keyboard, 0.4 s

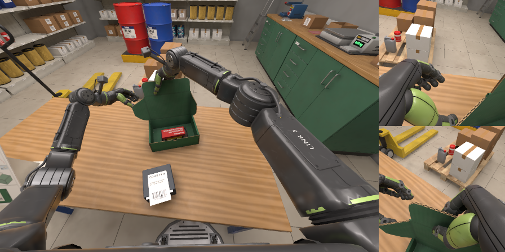R -160 357 542, -43 89 -17, -22 8 97, 0, tips 16 38 124, 21 49 125, 5 50 125, -13 50 122, -28 49 110. L -272 422 542, 70 70 16, 22 1 -98, 60, tips 16 -13 125, 21 -88 126, 4 -88 125, -12 -88 122, -28 -89 109. Base. Head -1 48. Camera 1415, 0 74 67, 100 0 0

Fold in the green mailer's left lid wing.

L> d26 f1 s29 x26 thumb -1 6 0 index 0 6 0 middle 0 8 1 ring 0 8 0 little -1 5 0
